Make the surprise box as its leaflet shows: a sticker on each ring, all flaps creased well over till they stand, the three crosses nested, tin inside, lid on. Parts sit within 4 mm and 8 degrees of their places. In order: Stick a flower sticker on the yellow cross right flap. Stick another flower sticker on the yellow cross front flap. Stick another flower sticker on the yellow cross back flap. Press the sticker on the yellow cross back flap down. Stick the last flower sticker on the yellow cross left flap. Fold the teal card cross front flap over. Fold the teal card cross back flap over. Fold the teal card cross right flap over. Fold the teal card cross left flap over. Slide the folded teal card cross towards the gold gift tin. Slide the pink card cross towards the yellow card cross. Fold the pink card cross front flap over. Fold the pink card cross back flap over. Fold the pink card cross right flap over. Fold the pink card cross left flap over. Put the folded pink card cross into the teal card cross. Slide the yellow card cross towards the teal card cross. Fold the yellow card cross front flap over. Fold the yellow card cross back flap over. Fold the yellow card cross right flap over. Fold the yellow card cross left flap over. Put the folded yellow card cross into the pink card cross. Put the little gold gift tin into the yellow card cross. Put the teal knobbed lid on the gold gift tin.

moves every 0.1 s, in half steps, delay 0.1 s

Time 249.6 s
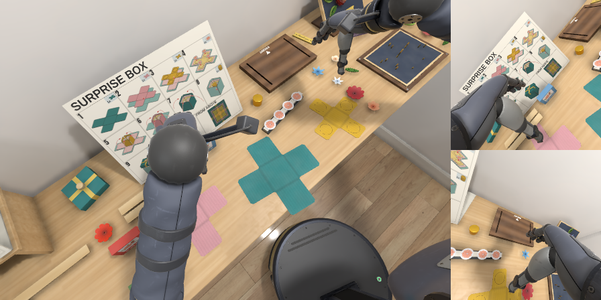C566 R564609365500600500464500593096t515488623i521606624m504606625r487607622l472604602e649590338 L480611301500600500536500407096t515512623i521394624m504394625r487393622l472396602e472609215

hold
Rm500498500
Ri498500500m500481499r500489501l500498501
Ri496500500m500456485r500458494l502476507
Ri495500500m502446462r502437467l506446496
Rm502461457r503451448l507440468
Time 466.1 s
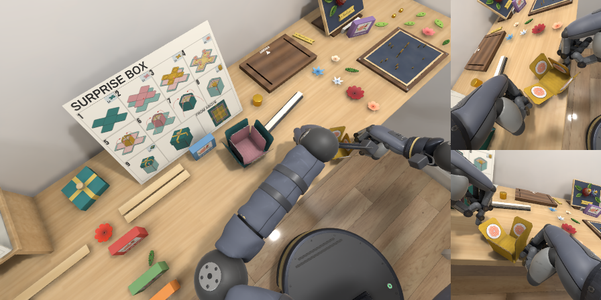C566 R591660320455589499467484593000t521544580i517548624m506544574r490540566l478538560e700610315 L558654315511598485483487402000t521456581i518454624m506457575r490460566l477461560e495611237

L516490503487512509500
Ri499503501 L525484506489514511500
L533480508495512510500
Ri499503501 L541482507497512508500i499498501
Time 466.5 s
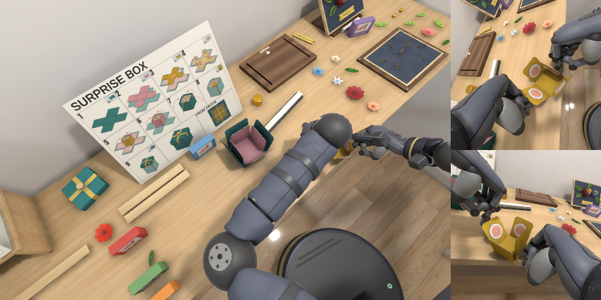C566 R591660319455589499467484593000t521544580i517549625m506544574r490540566l478538560e699610315 L563651316503597477476478405000t521456581i518454624m506457575r490460566l477461560e499609245

Ri500503501 L544488505498510506500
L544494505
L539500507e520498521
L522508502509494489500e500510494
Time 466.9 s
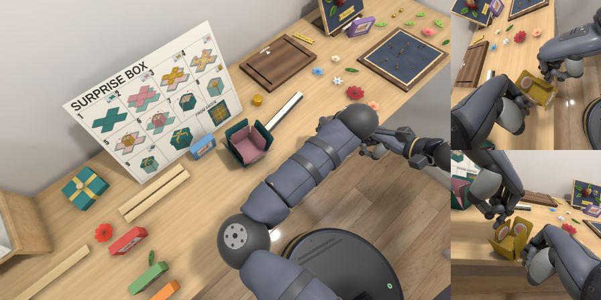C566 R591660319455589499467484593000t521544580i517552626m506544574r490540566l478538560e699610315 L572649317498597476471476407000t521456581i517452624m506457575r490460566l477461560e505607252

L504512498516486479500
R500502498i500496499 L496512494516486479500
R500504498i500497499 L496510496513490481500
R504506500i500498500 L498510498511492483500
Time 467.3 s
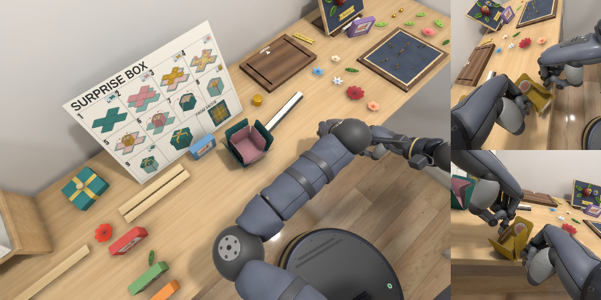C566 R591660319455589499467484593000t521544580i517551625m506544574r490540566l478538560e700610315 L574651317512598486477489403000t521455581i517452624m506457575r490460566l477461560e503611248

R504504502i500498499 L498512498511492485500
R502502502 L500508496511490485500
R502502500i500498500 L500506498511490483500
R502504500i500500501 L502506498511492483500
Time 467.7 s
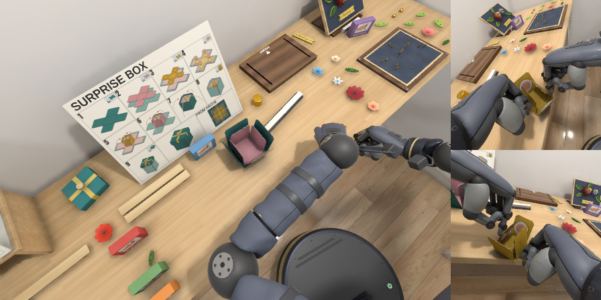C566 R592661319455589499467484593000t521544580i517548624m506544574r490540566l478538560e700610314 L574653317525597496483500401000t521455581i517452624m506457575r490460566l477461560e500617240

L504508498509492485500
R502502502 L504506498509492485500
R504500500i500499500 L504504498511492485500
R504500500i500499500 L502506498511490485500
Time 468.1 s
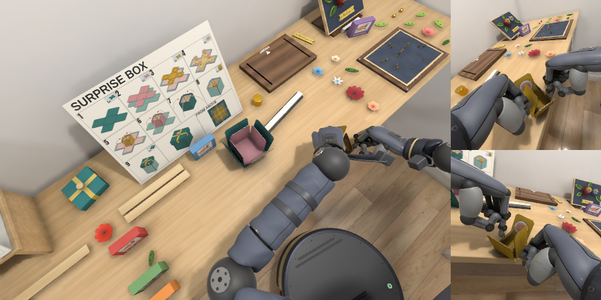C566 R592661320455589499467484593000t521544580i517548624m506544574r490540566l478538560e700610314 L575654317536593505490509401000t521455581i517452624m506457575r490460566l477461560e499622234

R504500500i500499500 L502504498511490485500
Ri500501500
Ri500501500 L500502500502498498500
hold
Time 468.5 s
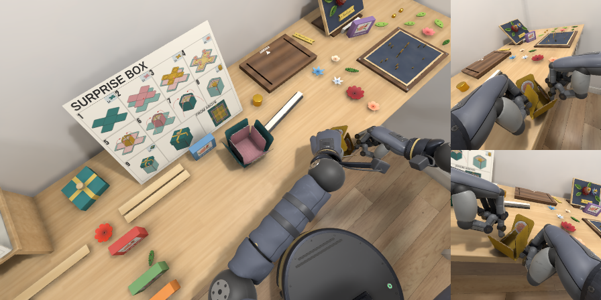C566 R593661319455589499467484593000t521544580i518546624m506544574r490540566l478538560e701610314 L576655317543589512496516401000t521455581i517452624m506457575r490460566l477461560e499627228

Ri500502501
Ri500502501 L500500500
L502500500
R506500502i499502501 L508502501
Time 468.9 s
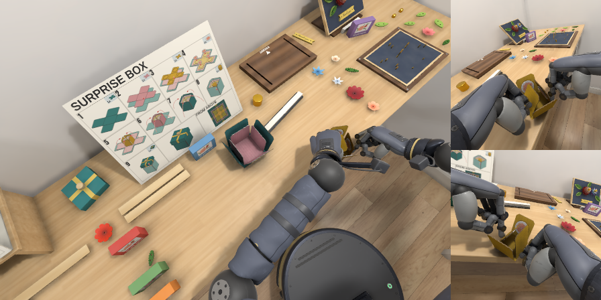C566 R593661319455589499467484593000t521544580i518547624m506544574r490540566l478538560e701610314 L576655317543589513496516401000t521455581i517452624m506457575r490460566l477461560e500627228

R510500501 L516506503
R508500501 L518512503
L516516501
L512516501
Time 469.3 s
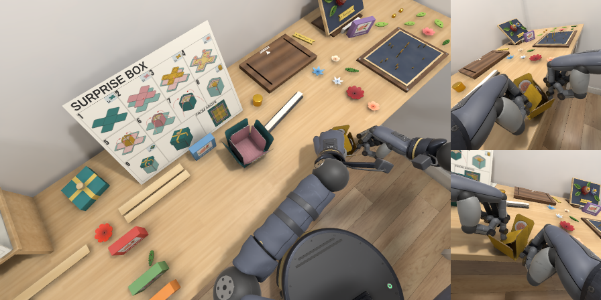C566 R594661320455589499467484593000t521544580i517547624m506544574r490540566l478538560e703609313 L579657317543589513496516401000t521455581i517452624m506457575r490460566l477461560e501629229

L510514501
hold
L502502500
hold
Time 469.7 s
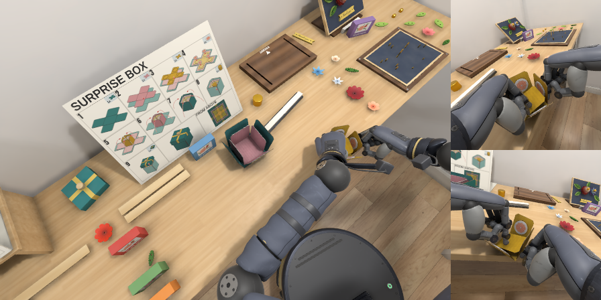C566 R595661320455589499467484593000t521544580i517547624m506544574r490540566l478538560e703609313 L581659318543589513496516401000t521455581i517452624m506457575r490460566l477461560e503631229

hold
Ri500502501
hold
Ri500503501
Li500501500
hold
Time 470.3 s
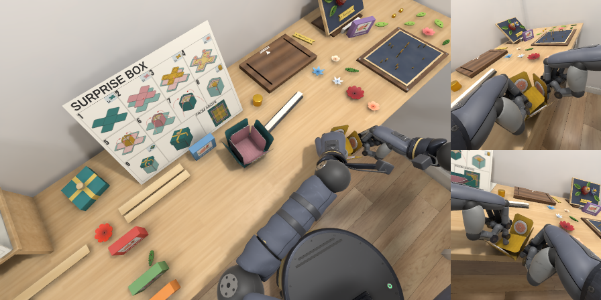C566 R595661320455589499467484593000t521544580i517549625m506544574r490540566l478538560e703609313 L581659318543589513496516401000t521455581i517452625m506457575r490460566l477461560e503631229

Ri499501500
Ri499500500 Li500499500
Ri500499500
Ri499500500
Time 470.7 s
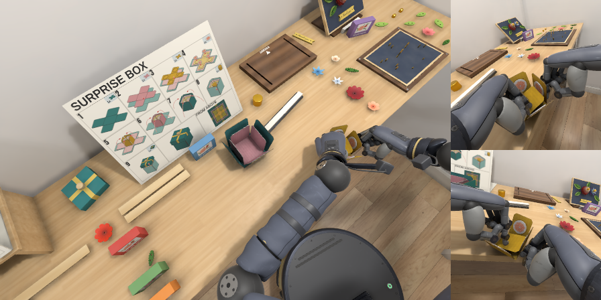C566 R594661320455589499467484593000t521544580i517549625m506544574r490540566l478538560e703609313 L581659318543589513496516401000t521456580i518454624m506457575r490460566l477461560e503631229

Ri500499500
Ri500499500
Ri500499500
Ri500499500
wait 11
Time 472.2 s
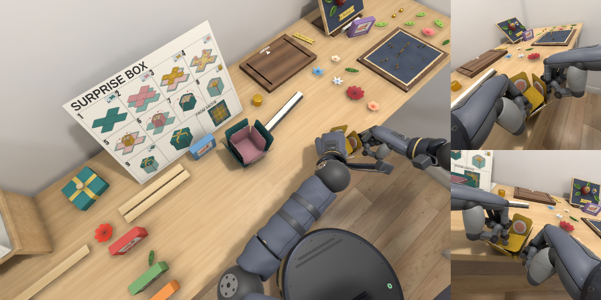C566 R594661320455589499467484593000t521544580i517547624m506544574r490540566l478538560e703609313 L581659318543589513496516401000t521456580i518454624m506457575r490460566l477461560e503631229

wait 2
L498490500
L496480498
L486474497i500498501
R502498500 L478472496
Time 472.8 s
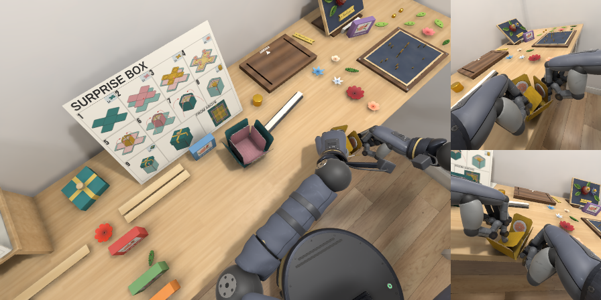C566 R594661320455589499467484593000t521544580i517547624m506544574r490540566l478538560e703609313 L580657318543589513496516401000t521456580i518454624m506457575r490460566l477461560e503630230

R508494499 L468472496495504510500e475460510
R516486501 L460472497491506521500
R526468504 L454466499494508527500
R531456506e532456494 L454464501498508524500
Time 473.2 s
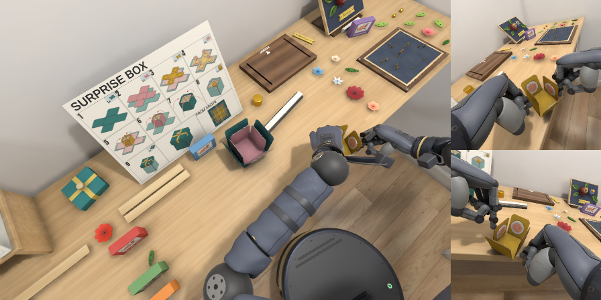C566 R598658320455589499467484593000t521544580i517547624m506544574r490540566l478538560e707606311 L570649317531595508491511401000t521456581i518452625m506457575r490460566l477461560e496619232

R518468501e518470497 L470474500499506514500
R504488500
L498500502500500502500
hold
